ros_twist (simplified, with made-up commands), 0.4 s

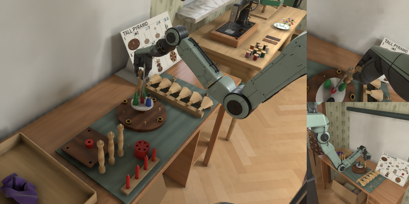R 691 30 175, 4 17 -99, 99 -10 2, 3, tips 19 39 149, 22 68 150, 8 54 76, -13 51 67. Base. Camera 30 777 821, 48 -62 -62, -75 -66 8

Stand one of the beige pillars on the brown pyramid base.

twist: {linear: {x: 0.001, y: -0.002, z: -0.010}, angular: {x: 0.00, y: 0.00, z: 0.00}}
gripper: {position: 0.000}
thumb: {thumb_x: 0.005, thumb_y: 0.002, thumb_z: 0.000}
index: {index_x: -0.002, index_y: 0.002, index_z: 0.000}
middle: {middle_x: 0.000, middle_y: 0.000, middle_z: 0.000}
ring: {ring_x: -0.003, ring_y: 0.002, ring_z: 0.000}
cmd_vel: {linear: {x: 0.000, y: 0.000}, angular: {z: 0.000}}
